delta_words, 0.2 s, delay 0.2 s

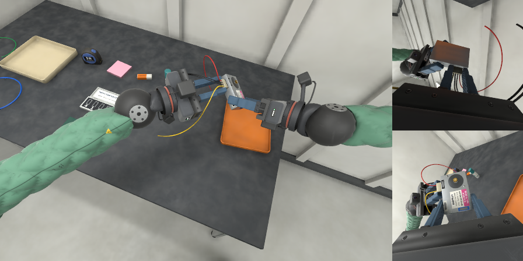R 136 408 332, -78 33 54, 61 61 50, 60. L 79 375 350, 91 4 41, -38 -31 87, 22. Camera 1473, 5 86 50, 100 -6 0

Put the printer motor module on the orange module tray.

R right 1 down 1 tipaway 0 close 10 L right 0 tipaway 0 open 15
